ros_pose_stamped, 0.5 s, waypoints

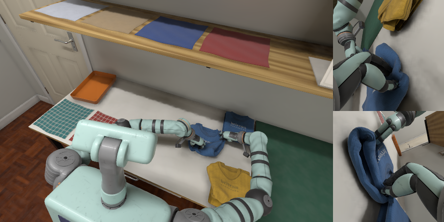R 642 -295 832, 32 25 -91, 0 97 26, 0, tips 12 33 105, 19 42 106, 3 41 105. L 538 -174 821, 21 0 -98, -17 98 -3, 20, tips 12 -24 104, 18 -57 105, 3 -57 105. Base. Camera 4 -168 1641, 64 22 -74, 38 -92 5
right_pose: {position: {x: 0.6419, y: -0.2950, z: 0.8323}, orientation: {x: 0.022, y: 0.978, z: 0.130, w: 0.163}}
right_gripper: {position: 0.0000}
right_thumb: {thumb_x: 0.0121, thumb_y: 0.0329, thumb_z: 0.1051}
right_index: {index_x: 0.0185, index_y: 0.0423, index_z: 0.1056}
right_middle: {middle_x: 0.0028, middle_y: 0.0406, middle_z: 0.1054}
left_pose: {position: {x: 0.5381, y: -0.1737, z: 0.8212}, orientation: {x: -0.087, y: 0.991, z: -0.008, w: 0.103}}
left_gripper: {position: 0.0203}
left_thumb: {thumb_x: 0.0124, thumb_y: -0.0238, thumb_z: 0.1042}
left_index: {index_x: 0.0179, index_y: -0.0567, index_z: 0.1054}
left_middle: {middle_x: 0.0034, middle_y: -0.0567, middle_z: 0.1054}
base: {forward: 0.0000, left: 0.0000, turn_left: 0.000}

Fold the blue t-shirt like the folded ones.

right_pose: {position: {x: 0.6421, y: -0.3003, z: 0.8333}, orientation: {x: 0.022, y: 0.978, z: 0.130, w: 0.163}}
right_gripper: {position: 0.0472}
right_thumb: {thumb_x: 0.0129, thumb_y: 0.0096, thumb_z: 0.1043}
right_index: {index_x: 0.0172, index_y: 0.0696, index_z: 0.1054}
right_middle: {middle_x: 0.0039, middle_y: 0.0684, middle_z: 0.1055}
left_pose: {position: {x: 0.5386, y: -0.1736, z: 0.8210}, orientation: {x: -0.087, y: 0.991, z: -0.008, w: 0.103}}
left_gripper: {position: 0.0516}
left_thumb: {thumb_x: 0.0130, thumb_y: -0.0053, thumb_z: 0.1045}
left_index: {index_x: 0.0179, index_y: -0.0693, index_z: 0.1055}
left_middle: {middle_x: 0.0033, middle_y: -0.0700, middle_z: 0.1054}
base: {forward: -0.0002, left: 0.0000, turn_left: 0.000}
